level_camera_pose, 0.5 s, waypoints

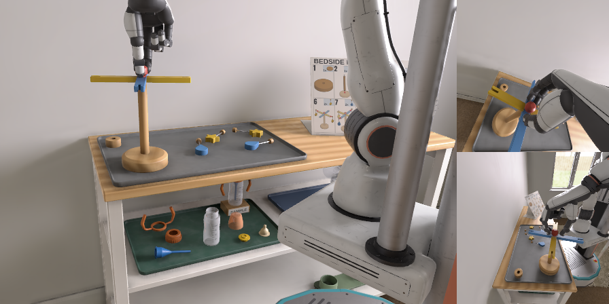R -214 156 965, -1 100 -1, -11 0 99, 36, tips 21 37 177, 34 95 178, 9 95 177, -14 57 91, -30 56 83. Camera 431, 1 36 93, 100 -4 0
R446539491499600499489500599036t500500500i500500500m500500500r500500500l500500500

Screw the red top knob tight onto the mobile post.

R446538492500600500456500590036t500499500r500500501l500500502
